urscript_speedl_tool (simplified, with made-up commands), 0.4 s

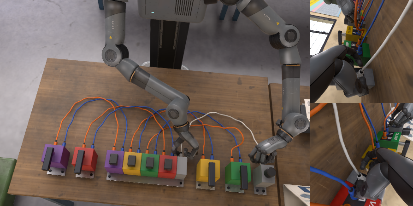R 140 1190 312, -34 67 -66, 94 24 -25, 16, tips 17 24 107, 26 68 109, 6 44 74, -13 40 66. L 469 1192 285, -6 72 -69, 97 22 14, 15, tips 17 -24 108, 26 -68 109, 6 -43 75, -13 -40 66. Base. Camera 1234, 2 90 43, 100 -2 0

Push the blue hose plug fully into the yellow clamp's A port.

right: speedl(in_tool([-0.013, -0.015, -0.124, 0.00, 0.00, 0.00]), a=5)
right: rq_move(214)
right: set_thumb([0.000, 0.000, 0.000])
right: set_index([0.000, 0.000, 0.000])
right: set_middle([0.000, 0.000, 0.000])
right: set_ring([0.000, 0.000, 0.000])
left: speedl(in_tool([-0.011, -0.004, -0.125, 0.00, 0.00, 0.00]), a=5)
left: rq_move(214)
left: set_thumb([0.000, 0.000, 0.000])
left: set_index([0.000, 0.000, 0.000])
left: set_middle([0.000, 0.000, 0.000])
left: set_ring([0.000, 0.000, 0.000])
set_base([0.000, 0.000, 0.000])
